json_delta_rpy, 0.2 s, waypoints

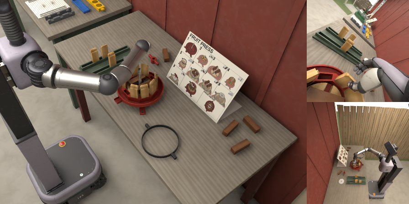R 539 -139 164, -4 0 -100, 33 94 -2, 28, tips 13 19 105, 20 59 105, 5 60 105, -8 34 55. Base. Camera -82 -1151 1245, 38 52 -77, 81 -59 0

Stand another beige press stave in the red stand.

{"arm": {"position": {"x": -21.5, "y": 57.7, "z": 70.1}, "rotation": {"roll": 0.3, "pitch": -0.7, "yaw": 5.1}, "grip": 0.38, "thumb": {"thumb_x": 0.0, "thumb_y": -1.3, "thumb_z": 0.0}, "index": {"index_x": 0.0, "index_y": 1.6, "index_z": 0.0}, "middle": {"middle_x": 0.0, "middle_y": 1.1, "middle_z": 0.0}, "ring": {"ring_x": 0.0, "ring_y": 0.0, "ring_z": -1.2}}, "base": {"forward": -0.1, "left": 0.1, "turn_left": 0.0}}
